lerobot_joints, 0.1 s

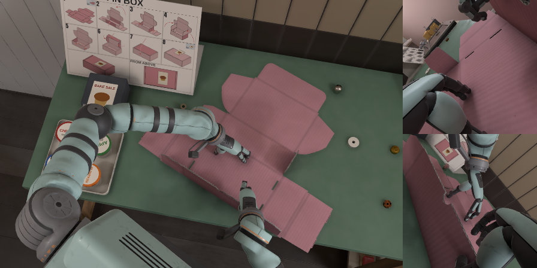R joints 21 28 -49 117 27 -75 55, 389 -36 64, 15 9 -98, 84 51 18, 24, tips 14 14 91, 13 64 92, 5 37 63. L joints 56 38 -74 76 96 -40 -21, 494 74 14, 1 -1 -100, -36 93 -1, 75, tips 12 4 105, 18 -85 106, 3 -81 105. Torso joints 298. Base. Camera 69 -109 1347, 30 21 -93, 57 -82 0
{"right_j1.pos": 20.6, "right_j2.pos": 28.2, "right_j3.pos": -48.8, "right_j4.pos": 117.3, "right_j5.pos": 27.1, "right_j6.pos": -74.6, "right_j7.pos": 55.2, "right_grip.pos": 30, "right_thumb_x.pos": 14.0, "right_thumb_y.pos": 13.8, "right_thumb_z.pos": 90.7, "right_index_x.pos": 13.3, "right_index_y.pos": 64.0, "right_index_z.pos": 91.8, "right_middle_x.pos": 5.2, "right_middle_y.pos": 36.8, "right_middle_z.pos": 62.6, "left_j1.pos": 56.3, "left_j2.pos": 37.9, "left_j3.pos": -74.1, "left_j4.pos": 76.1, "left_j5.pos": 96.4, "left_j6.pos": -39.6, "left_j7.pos": -20.7, "left_grip.pos": 93, "left_thumb_x.pos": 12.1, "left_thumb_y.pos": 4.0, "left_thumb_z.pos": 104.7, "left_index_x.pos": 17.5, "left_index_y.pos": -85.2, "left_index_z.pos": 105.6, "left_middle_x.pos": 3.5, "left_middle_y.pos": -81.4, "left_middle_z.pos": 104.6, "t1.pos": 297.6, "forward.pos": 0.0, "left.pos": 0.0, "turn_left.pos": 0.0}

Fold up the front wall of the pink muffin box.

{"right_j1.pos": 24.4, "right_j2.pos": 27.8, "right_j3.pos": -48.1, "right_j4.pos": 111.6, "right_j5.pos": 29.2, "right_j6.pos": -71.1, "right_j7.pos": 53.3, "right_grip.pos": 27, "right_thumb_x.pos": 12.0, "right_thumb_y.pos": 17.1, "right_thumb_z.pos": 89.1, "right_index_x.pos": 13.0, "right_index_y.pos": 63.2, "right_index_z.pos": 91.2, "right_middle_x.pos": 5.3, "right_middle_y.pos": 36.9, "right_middle_z.pos": 62.8, "left_j1.pos": 54.7, "left_j2.pos": 37.0, "left_j3.pos": -73.5, "left_j4.pos": 74.0, "left_j5.pos": 97.9, "left_j6.pos": -39.1, "left_j7.pos": -24.4, "left_grip.pos": 97, "left_thumb_x.pos": 13.2, "left_thumb_y.pos": 5.0, "left_thumb_z.pos": 104.4, "left_index_x.pos": 17.5, "left_index_y.pos": -85.2, "left_index_z.pos": 105.6, "left_middle_x.pos": 3.6, "left_middle_y.pos": -85.5, "left_middle_z.pos": 105.5, "t1.pos": 296.8, "forward.pos": 0.0, "left.pos": 0.0, "turn_left.pos": 0.0}
